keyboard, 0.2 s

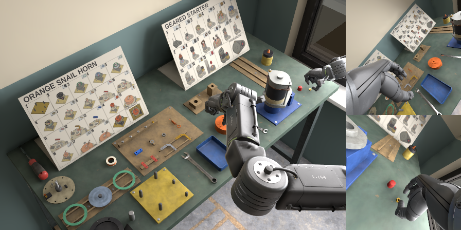R 584 1147 1192, 0 100 0, -42 0 91, 10, tips 14 24 91, 15 56 91, 6 36 63, -8 34 55, -18 33 50. L 138 892 795, 0 100 0, 44 0 -90, 37, tips 13 -14 105, 20 -64 105, 6 -64 106, -8 -34 55, -18 -32 50. Base. Camera 1164, -1 74 67, 100 1 0

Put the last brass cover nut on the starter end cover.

R> f9 x1 L> x1
